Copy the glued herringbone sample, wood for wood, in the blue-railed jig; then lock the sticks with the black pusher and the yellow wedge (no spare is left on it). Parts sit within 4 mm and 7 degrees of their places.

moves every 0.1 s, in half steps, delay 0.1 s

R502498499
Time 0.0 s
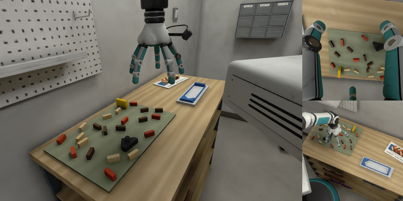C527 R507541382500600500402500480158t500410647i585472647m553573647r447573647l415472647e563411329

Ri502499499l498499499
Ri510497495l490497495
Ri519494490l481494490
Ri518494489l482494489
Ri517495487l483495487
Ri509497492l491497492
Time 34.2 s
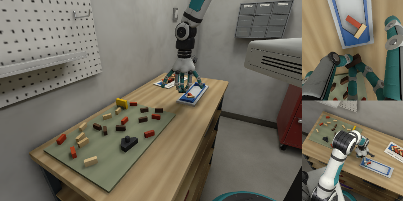C527 R541576432500600499493499400011t500487647i594470643m508511646r492511646l407469643e583427398

R576518570502462499500
R554524552502470499500
R535528532502482499500
R517518513501492498500
R506504502500498500500
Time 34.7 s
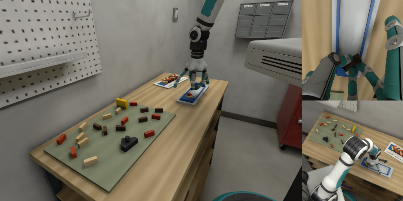C527 R558582449500600500523500403011t500487647i594470643m508511646r492511646l407469643e590430410

hold
R502498499502500501500t500507496r499496499
hold
hold
R501512498500498500500
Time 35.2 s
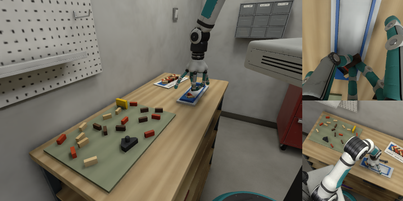C527 R559583449500600500524500403011t500487647i594470643m508511646r492511647l407469643e590431410

R499526498500494500500
R497528495
R496520493
R491510487
R486502484
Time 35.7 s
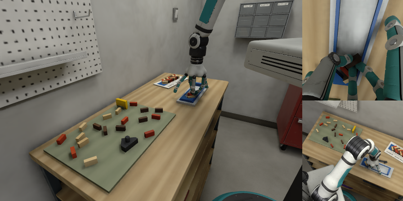C527 R558588449500600500527500404011t500487647i594470643m508511646r492511647l407469643e588435412

R483498485
R485498488
R488498491
R491498494
R495498497
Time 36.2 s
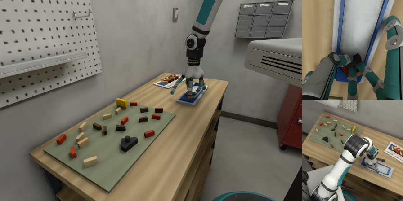C527 R554589445500600500527500404011t500487647i594470643m508511646r492511647l407469643e585435411

hold
hold
Rt500505497m500497499r499496499
R502500499t500502499m500499500r500499500
Rt500499500m501500500r500501500
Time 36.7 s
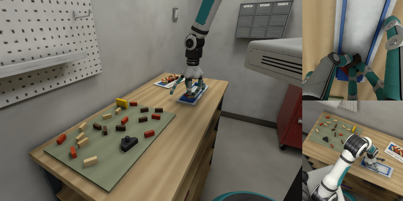C527 R553589445500600500527500404011t500487647i594470643m508511647r492511647l407469643e584436410

Rm501500500r499501500
Rt500499500m501501500
Rr498501500
R506498500t500497500m502503500r497503500
R508494502t500496499m503503499r495505500
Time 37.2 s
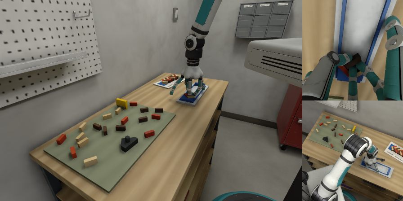C527 R553589445500600500527500404014t500485647i594470643m510512647r492512646l407469643e584436410

R510478503i501500499m502503500l499500499
R506462500500502500500t500498500i505498497m501501500r498502500l494498497
R489446489500508500500i512496492l490497494
R464440474498516499500i513496491r501499500l489497493
R434448453496530499500i511496491l489497492
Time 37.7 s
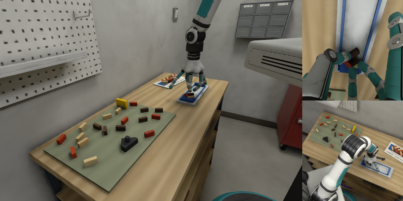C527 R552580444500600500523500403023t500481647i602467638m512515646r488516646l400467639e587431407

R411464439494542500500i508497493l491497494
R400478432492546500500l493498495
R398488431492546500500i503499497l496499496
R398496431493546502500
R398498431493548504500i501500499l499500499
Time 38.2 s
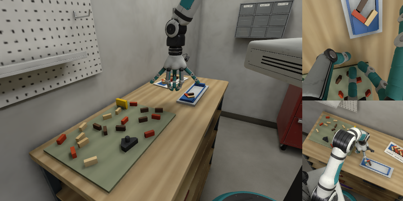C527 R526573427500600495483495402022t500481647i611464630m512515646r489515646l389464631e579429396

R399498429493548504500i501500499m500501500l496499496
R399498429493548504500l496499496
R399498429495548505500
R398498431495548505500l498499498
R398496431495546505500
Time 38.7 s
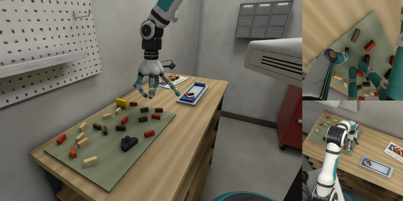C527 R498573408494599491442489419022t500481647i612464629m512516646r489515646l390465632e568436387

R399498429494546507500
R399498429496548507500l496499496
R399498429496548507500l497499497
R399498429496548507500l497499497
R399500429496548507500
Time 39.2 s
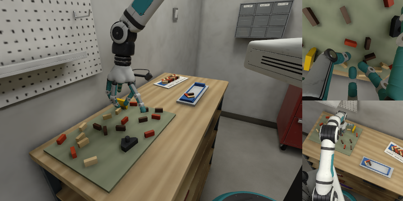C527 R469573389485599492414483452022t500481647i612464629m512516646r489515646l389464631e557445377

R399506429498546508500l497499497
R402512432500546508500
R413526439500542508500
R427538449498536506500
R453544467498524506500
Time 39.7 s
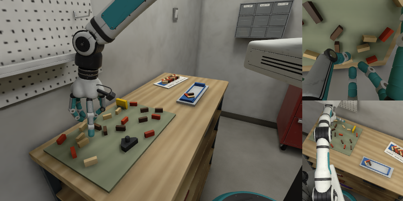C527 R443578372478598498403478492022t500481647i612464629m512516646r489515646l388464630e547464366

R478542484501512504500
R493524496
hold
hold
hold
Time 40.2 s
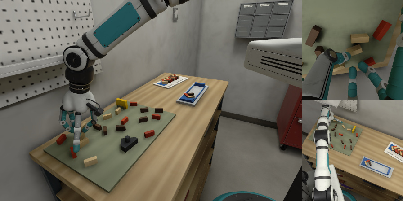C527 R438585368476597500403476500022t500481647i612464629m512516646r489515646l388464630e544477363

hold
hold
hold
R504498501
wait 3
R504504486500502500500t500497499m501502500r498503500
R502510476
R503510480t500498500
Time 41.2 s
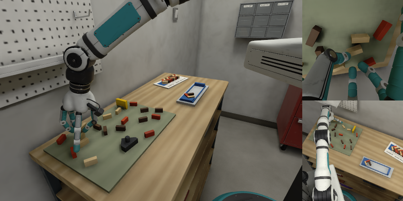C527 R438586368476597500403476500023t500480647i612464629m512516646r489516646l388464630e544477363

R503504495
R504506501
R502510501
R502512499
R502512499
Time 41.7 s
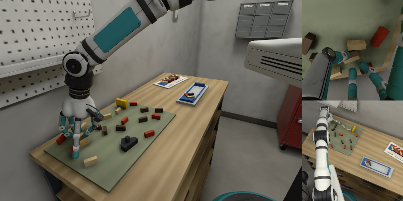C527 R438589365476597500403476501028t500478647i612464629m513518646r487518646l388464630e543479362

R504508499
R504504501
R502500501
hold
hold
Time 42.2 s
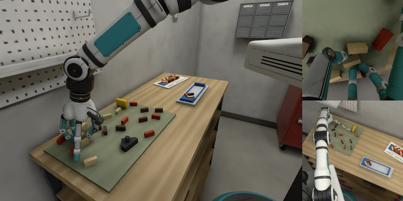C527 R438591365476597500403476501028t500478646i612464629m513518646r487518646l388464630e543481362

Rt500503500m498497500r502498500l499499499
R502496499t500505500m497496500r503496500
R502498499t500505500
Rt500505500m497496500r503496500l499500499
Rt500505500m497496500r503496500
Rt500505500m497496500r503496500
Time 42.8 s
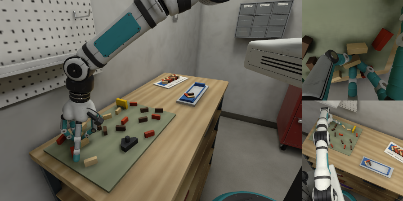C527 R438591365476597500403476501018t500484647i612464629m510514647r490514647l387463629e543481362

Rt500505500m497495500r503496500
Rt500502499m499498499r501498499
Rt500505497i499500501m497496497r502496497l501500500
Rt500506496i496501503m497495496l504501503
R502490501t500508496i495502504m497495497r503495497l505502505
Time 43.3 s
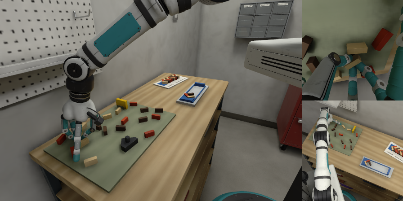C527 R438591365476597500403476501011t500486647i612464629m508511647r492512647l389464631e543481362

R504482501i494502505r502495498l504501503
R504470501l502501502
R508460502i496501503l502501502
R525450515i495501504l503501502
R545446533499498498500i495501504m498494497l501500501
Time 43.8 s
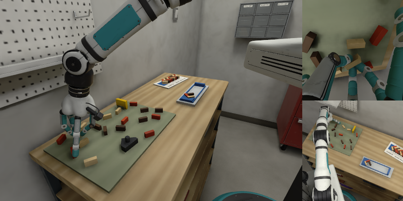C527 R438586365476597500403476501010t500487647i605466635m507511647r492511647l396466637e544476362

R572456555499496496500i495502503
R593472571500494494500i494502504
R603484578500494494500
R603492578502494494500
R604496576502494494500i496501503
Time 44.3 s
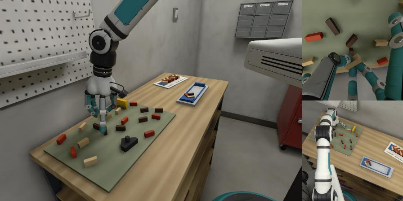C527 R458576380479598499402479497010t500487647i598468640m507511647r492511647l399467639e552453370

R604498576500494494500
R604498576500494494500
R603498578502494492500
R603498578502494492500
R604498576500494494500
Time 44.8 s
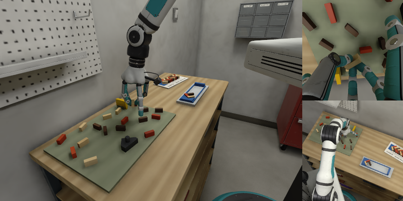C527 R486576401484599499402483491010t500487647i594469643m507511647r492511647l399467639e562439381

R602498575502494494500
R602498575502494494500
R604498576502492494500
R604498576502494494500
R602498575502494494500m499494498r501495498
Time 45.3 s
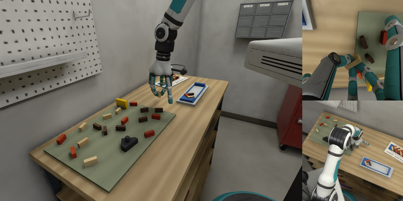C527 R513576423488599498402488485010t500487647i594469643m507511647r492511647l399467639e574432393

R602500575502494492500
R604502576502494492500
R602504575502494494500
R595510569502494494500
R583516560502496494500
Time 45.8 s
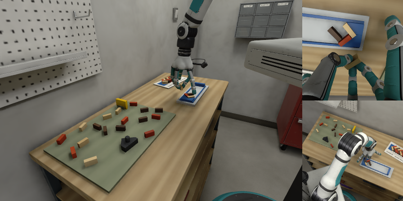C527 R541577443493600498403493479010t500487647i594469643m508510647r492511647l399467639e586430404

R561526543503496497500
R538528527
R518518511
R506506502501500498500
hold
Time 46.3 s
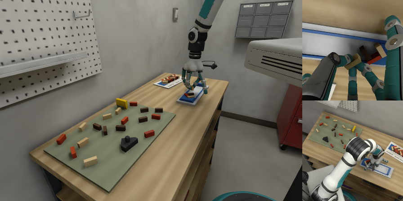C527 R555583454496600499403495476010t500487647i594469643m508510647r492511647l399467639e590433413

hold
hold
hold
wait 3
R501512498501504496500
R499526498502506494500
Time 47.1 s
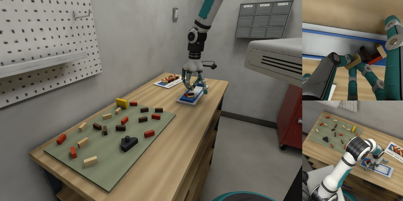C527 R555583454497600499403497476010t500487647i594469643m508510647r492511647l399467639e590433413

R498528493501504496500
R496520491
R498510485
R499502479
R500498477
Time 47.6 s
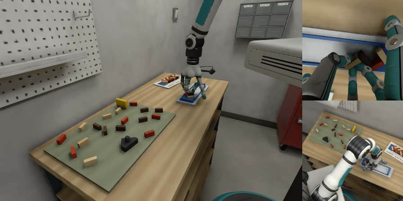C527 R554589452499600500402499479010t500487647i594469643m508510647r492511647l399467639e586438414

R502498478
R501498482m499494497r500495498
R502498486
R505498491
hold
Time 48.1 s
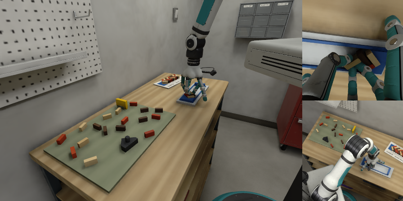C527 R554589447499600500402499479010t500487647i594469643m507510647r492511647l399467639e585436412

hold
hold
R501500498t500504498m500497499r500498499l499500500
Rt500499500m500499500r500499500
R502500499m500501500r500501500
Rm501501500r499501500l500500501
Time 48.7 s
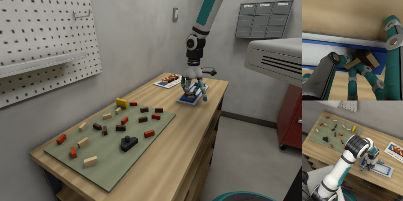C527 R554589447499600500402499479011t500485648i594469643m507510647r492511647l399467639e585436412

Rt500500499m501502500l501500501
R502498501t500499499m502502500r499502500l501500500
R501498502t500495499i501500499m504506500r497504500l499500500
R503494505i510497494m505507500l494498496
R502480507t500498500i513496491m504508501l495498496
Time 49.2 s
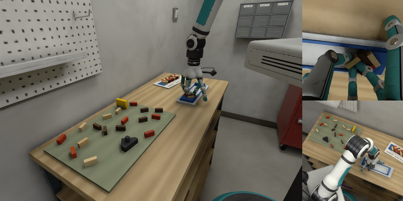C527 R554590448499600500402499479017t500482647i594469643m509511645r490514647l399467640e585436412

R498464501500498500500i512496491l494498495
R485456479500486500500i509497493m500501501
R469456452500470500500i507498494m499498500l495499496
R451466427502454501500
R438478407500444500500
